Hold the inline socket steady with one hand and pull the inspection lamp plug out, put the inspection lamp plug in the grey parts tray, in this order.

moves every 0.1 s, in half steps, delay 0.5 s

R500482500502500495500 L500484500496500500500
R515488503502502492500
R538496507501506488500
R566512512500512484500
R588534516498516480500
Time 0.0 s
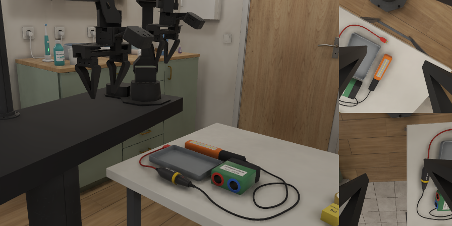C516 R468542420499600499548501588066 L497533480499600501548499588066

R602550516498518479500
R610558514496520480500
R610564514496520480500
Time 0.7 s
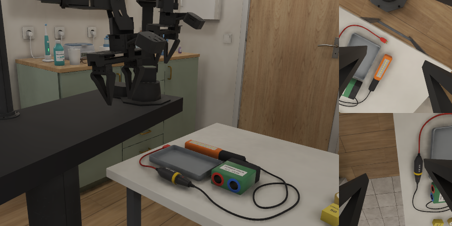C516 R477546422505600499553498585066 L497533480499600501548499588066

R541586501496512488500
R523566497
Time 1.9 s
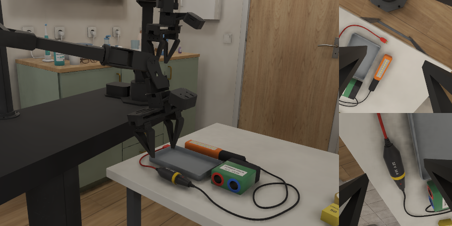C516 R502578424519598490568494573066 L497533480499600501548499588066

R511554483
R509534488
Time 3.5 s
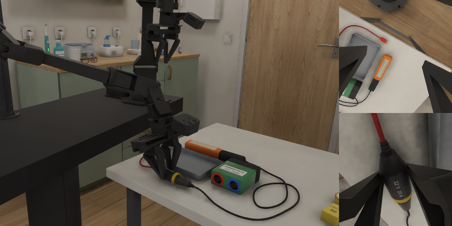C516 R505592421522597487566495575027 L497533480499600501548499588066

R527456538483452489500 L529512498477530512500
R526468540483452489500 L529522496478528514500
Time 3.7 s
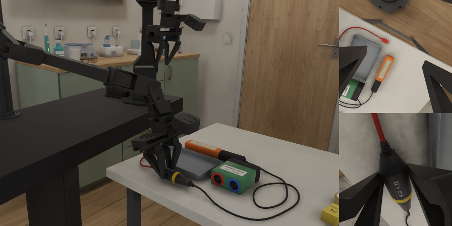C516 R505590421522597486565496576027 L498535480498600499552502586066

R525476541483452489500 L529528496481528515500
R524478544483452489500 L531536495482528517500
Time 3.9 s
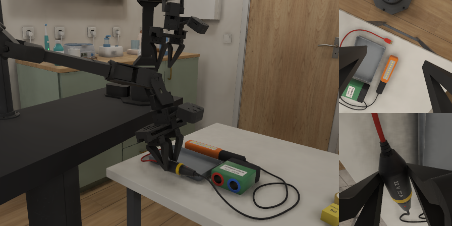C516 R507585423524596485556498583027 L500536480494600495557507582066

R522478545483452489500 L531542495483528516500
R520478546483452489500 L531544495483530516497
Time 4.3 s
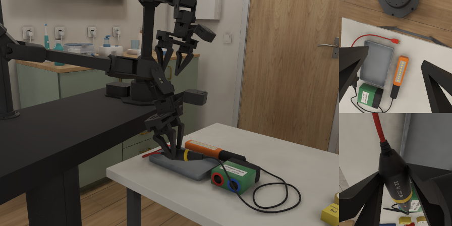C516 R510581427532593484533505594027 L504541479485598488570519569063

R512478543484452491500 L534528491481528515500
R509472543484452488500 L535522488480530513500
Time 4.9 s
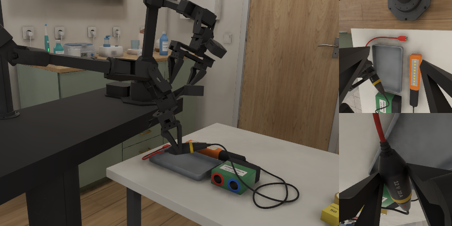C516 R512581435541590484499518598027 L511549478471594481581535548060

R506402545491452480500 L530522484481530515500
R505408543490452481500 L526522481481530515500
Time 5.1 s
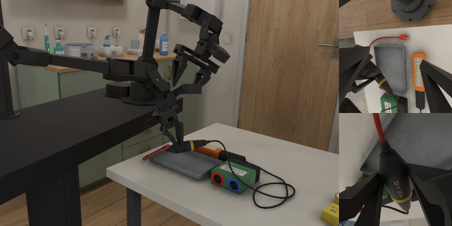C516 R513581439545588485483524596027 L514553477464591480584541537060

R500418543488452482500 L522522477480530513500
R498424542488452482500 L517524473480530513500
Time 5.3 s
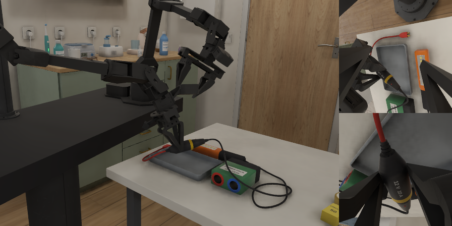C516 R513583441547587486472529591027 L516555477459589479585546527060

R497424540488452482500 L506524469480530513500
R497424540488452482500 L495524469481532515500
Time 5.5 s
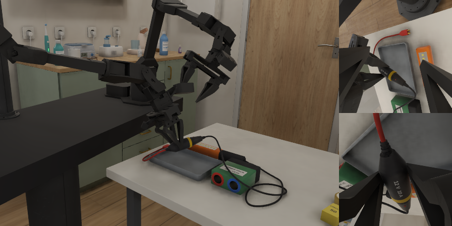C516 R512581444550586489461534586027 L518558476453586479585550517057

R495424537488452482500 L481524469481532515500
R492424536491454482500 L472524470480532513500
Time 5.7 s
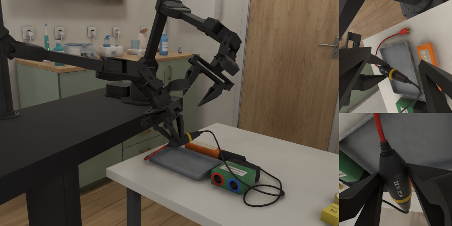C516 R512580446552585491453537580027 L519560475449584479584553510057

R492426532491458484500 L469518471482530512500
R494426526494466485500 L471512475484524509500
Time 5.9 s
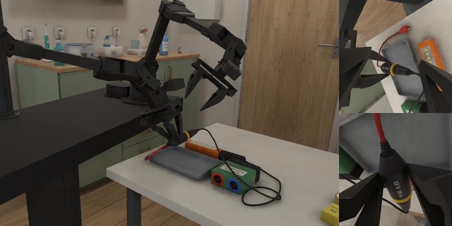C516 R511580449555583495442543569027 L521563473443580480582558498057

R498426522500478487500 L481502481488516507500
R502426517504488486500
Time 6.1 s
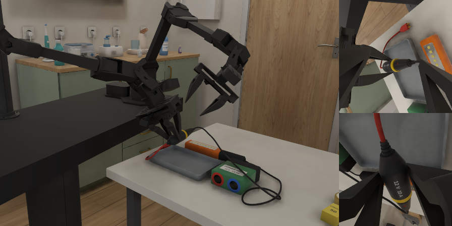C516 R510580451557582497434547559027 L520566471439577482579561489057

hold
hold
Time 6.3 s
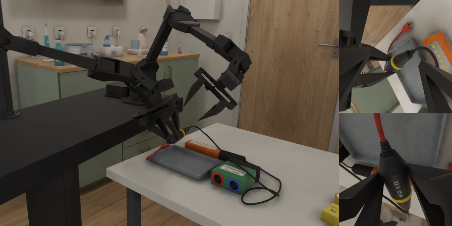C516 R509580453558582501428550548027 L518569470434574484575563480057

hold
hold
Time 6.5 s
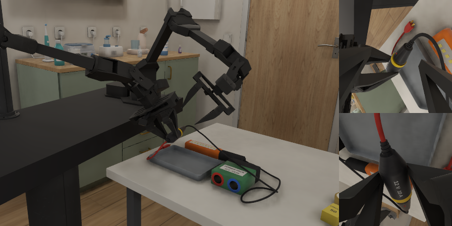C516 R508580454558581503425553539027 L516571469431571486572564473057

hold
hold
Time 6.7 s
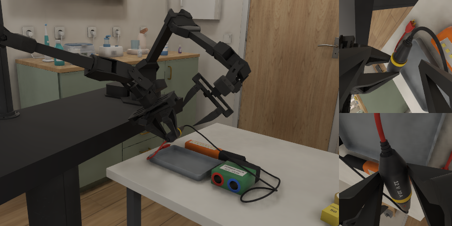C516 R508580455558581504424553537027 L515572468430570486571565471057

hold
hold
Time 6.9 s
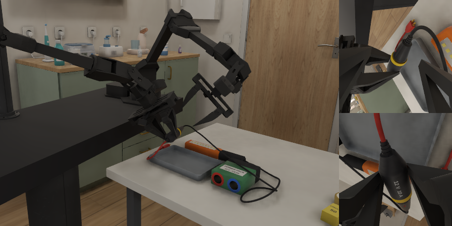C516 R508580455558581504424553537027 L515572468430570486570565471057

hold
L489504492499504498500
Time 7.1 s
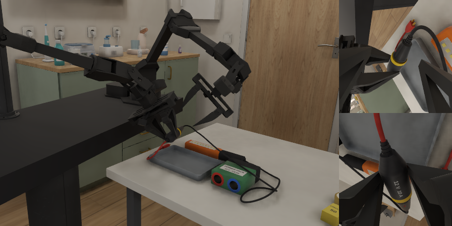C516 R508580455558581504424553537027 L515572468430570486570565471057

L481522494504506498489
L469542496507506496500
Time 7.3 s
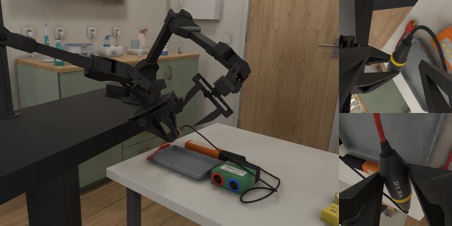C516 R508580455558581504424553537027 L515572468430570486570565471057

L462554498507506496480
L468546495
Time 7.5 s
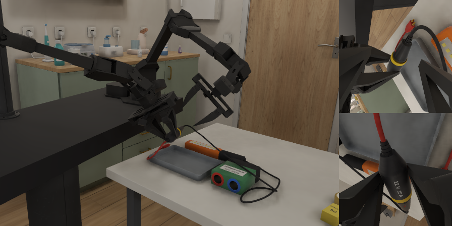C516 R508580455558581504424553537027 L515572468430570486570565471057

L475530488501502497500
L485510481
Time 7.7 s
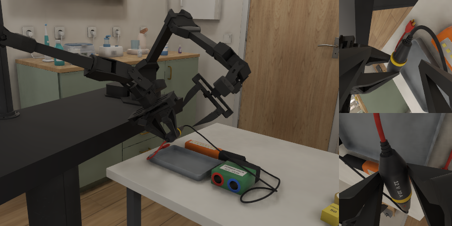C516 R508580455558581504424553537027 L515572468430570487570565471057

L490498473496500497500
L490490469
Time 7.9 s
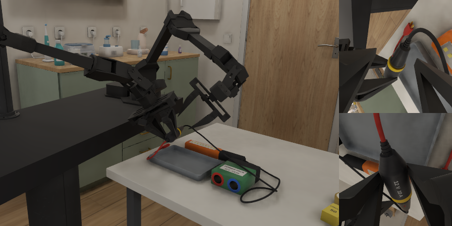C516 R508580455559581504424553537027 L513576468430571490570565471031

L490486465
L490486469
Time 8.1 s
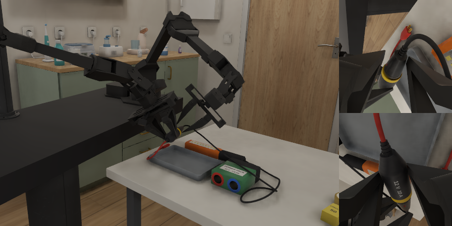C516 R508580455559581504424553537027 L511579468431572491571565472027

L492488473496500500500
hold
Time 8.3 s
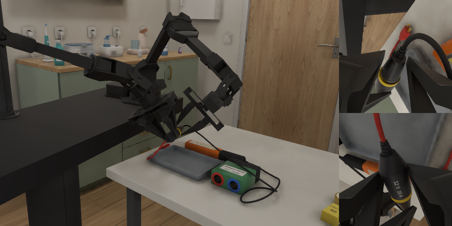C516 R508580455559581504424553537027 L509582467431572492571565472027

L496488484496500500473
hold
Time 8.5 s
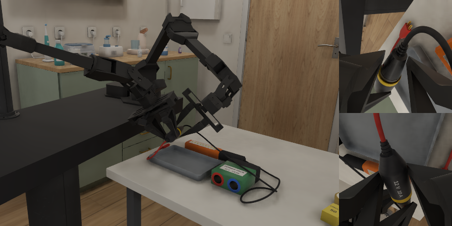C516 R508580455559581504424553537027 L509582465431572492571565472027

hold
hold
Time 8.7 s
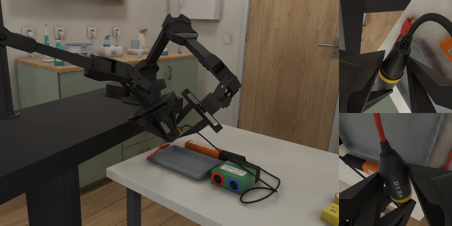C516 R508580455559581504424553537027 L508582464431572492571564472027

hold
hold
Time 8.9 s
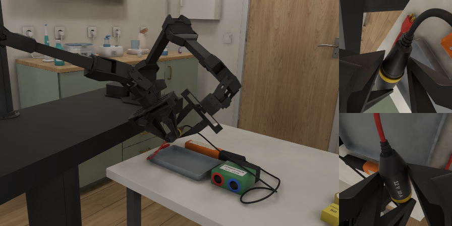C516 R508580454559581504424553537027 L508582463431572492571564472027

R508426514 L509472500493498499500
R508428511 L521460514
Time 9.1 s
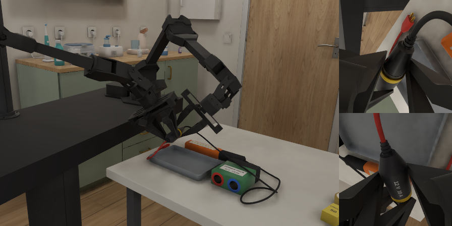C516 R508580454559581504424553537027 L508582463431572492571565472023

R511428508 L528458530
R513428502 L537456548494498497500
R514430492 L546456559
R519432481 L556460565
R520440469 L565466574
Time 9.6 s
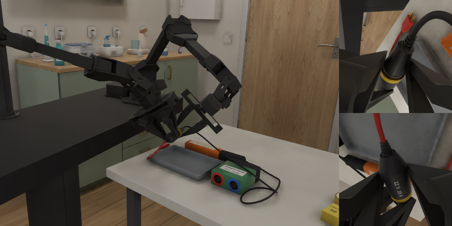C516 R508580454559581504424553537027 L508582463431572492571565472023

L572472579
L573476576
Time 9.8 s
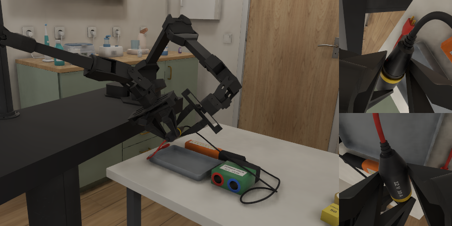C516 R508579455559581505424554536027 L508582464430571492570566471023

L571478568
L541470537
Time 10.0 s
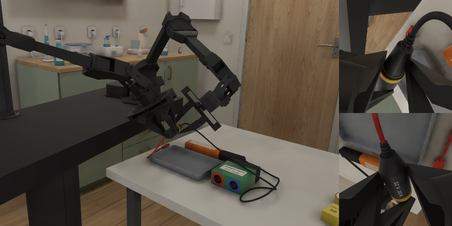C516 R507578459560579508424554536027 L507580467429570492569566470022

hold
hold
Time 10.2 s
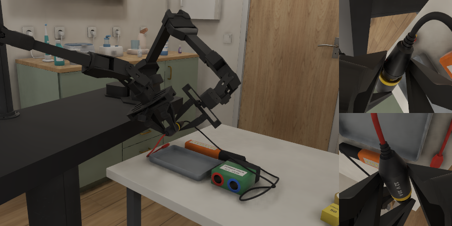C516 R507577460560579509424554535027 L508580470429570491568566469022

L506462499
R509446500
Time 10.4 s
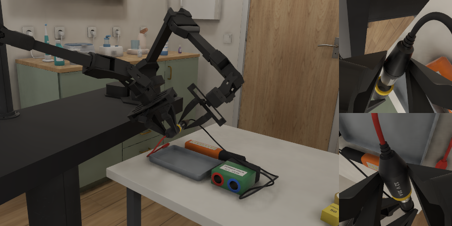C516 R507577457560580508424554536027 L512580476430570492569566470022

R512462498504506495500 L505464497493500495500
R515478494506514499500
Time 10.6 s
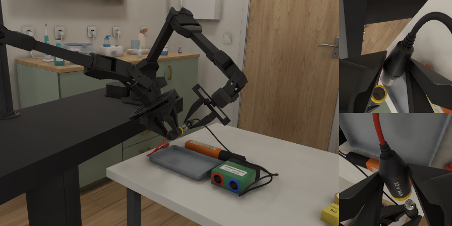C516 R509578454560580506424554537027 L517581481430571492570566473022

R521482489512526501500
R525490482517538502500
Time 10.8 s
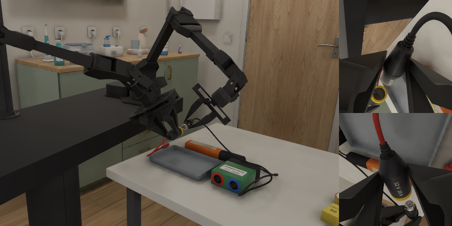C516 R509578454560580506424554537027 L517581481430571492570566473022

R526490477520544503500
R526484472522548502500
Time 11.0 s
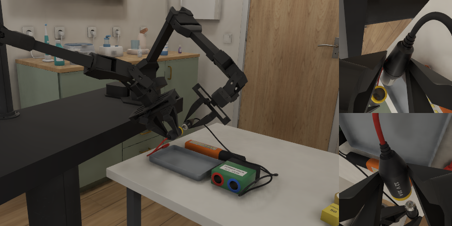C516 R509578454560580506424554537027 L517581481430571492570566473022

R523482472522548504500
R519482472522548504500
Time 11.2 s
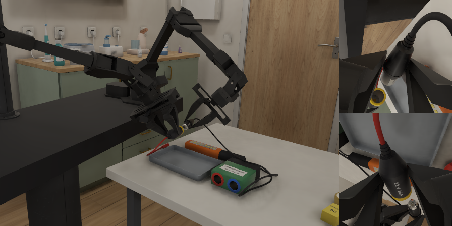C516 R509577454560580504425553540027 L517581481430571492570566473022

R516482471522548504500
R515482469522548504500
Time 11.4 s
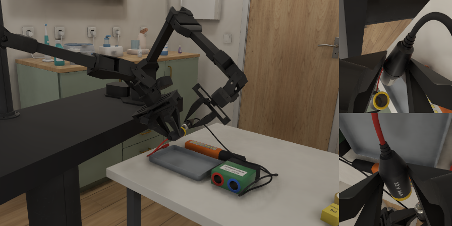C516 R510578452558581502429550550027 L517581481430571492570566473022

R515482469520548503500
R514482467520548503500
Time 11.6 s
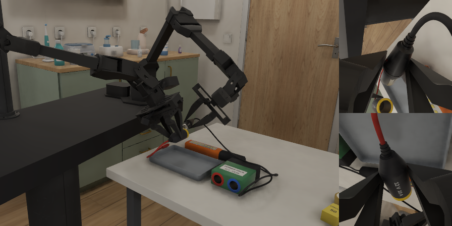C516 R512578450557582498436546561027 L517581481430571492570566473022

R511482467520546503500
R509482466520546503500
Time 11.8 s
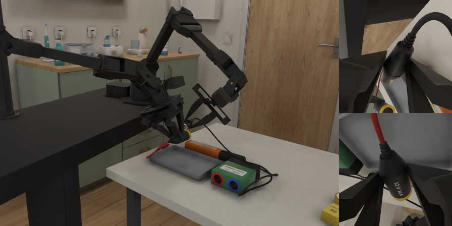C516 R513578448555583496443541572027 L517581481430571492570566473022

R506480465519546501500
R505480463519548501500 L505462493
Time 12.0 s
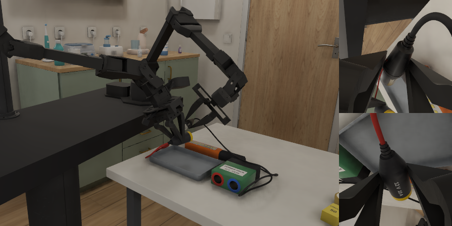C516 R513578446553584494450537578027 L517581481430571492570566473022

R503476464519548501500 L501462481492492493500
R503472464521548500500 L495460466490484490500
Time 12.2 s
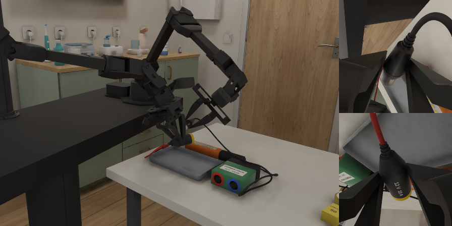C516 R513579444551586491460532586027 L517581481430571492570566473022

R501460463522546499500 L493458445487474480500
R499446464523546497500 L492458430483468473500
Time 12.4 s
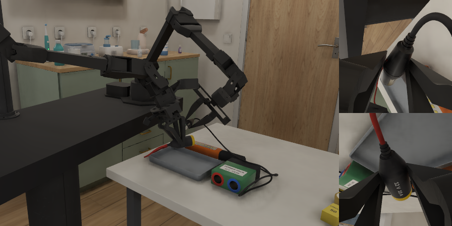C516 R514579441548587489471527592027 L517581481430571492570566473022

R494436464523546497500 L491458421482464467500
R493428465522548495500 L492458418483462464500
